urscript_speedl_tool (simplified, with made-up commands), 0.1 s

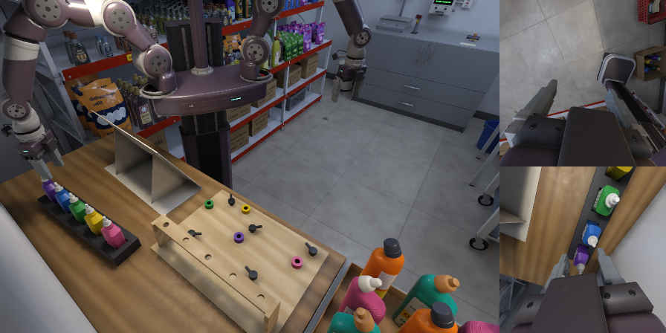R -633 568 673, 0 100 0, -3 0 -100, 54. L 383 466 1007, 0 100 0, -93 0 -36, 94. Base. Camera 762, 0 64 77, 100 -1 0

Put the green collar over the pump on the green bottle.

right: speedl(in_tool([0.292, 0.086, 0.014, -0.01, 0.06, -0.20]), a=5)
right: rq_move(108)
left: speedl(in_tool([0.003, -0.002, 0.001, 0.00, 0.00, 0.00]), a=5)
left: rq_move(0)
set_base([0.000, 0.000, 0.00])
